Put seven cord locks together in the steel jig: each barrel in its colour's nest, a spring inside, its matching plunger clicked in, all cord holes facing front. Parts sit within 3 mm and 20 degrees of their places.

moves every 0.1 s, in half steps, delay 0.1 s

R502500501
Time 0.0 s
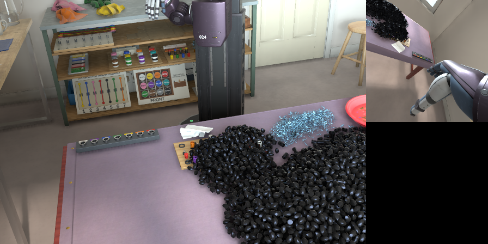C530 R464601659500600500470500405081t513490603i518589604m503590605r489590602l476588586e434566738

B502499503
B508496509
B515491518
B523486528
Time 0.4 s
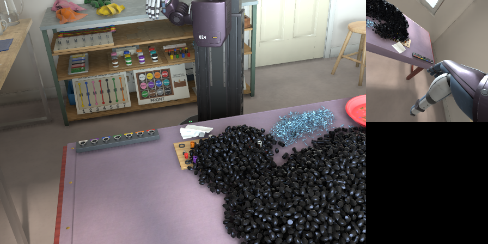C530 R465601656500600500472500404081t513490603i518589604m503590605r489590602l476588586e431566733

B531482538
B538479546
B544477552
B549475558
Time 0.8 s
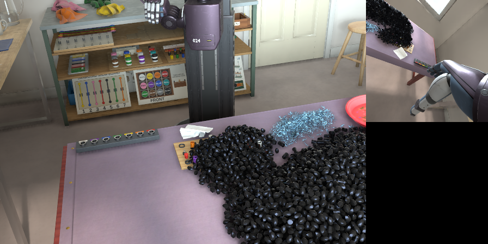C530 R465601636500600500485500401081t513490603i518589604m503590605r489590602l476588586e422566708

B554472564
R503500497 B558470569
B560469572
B562468574
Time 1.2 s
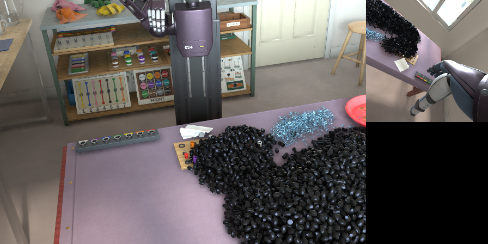C530 R472601605500600500506500400081t513490603i518589604m503590605r489590602l476588586e416566668

B562468574
B562468574
B560470571
B557471568
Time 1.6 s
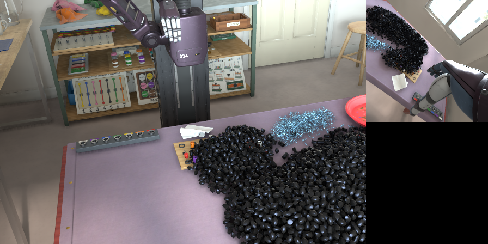C530 R486601574500600500528500404081t513490603i518589604m503590605r489590602l476588586e418566623

B553473563
B549474559
B543477552
B536480544
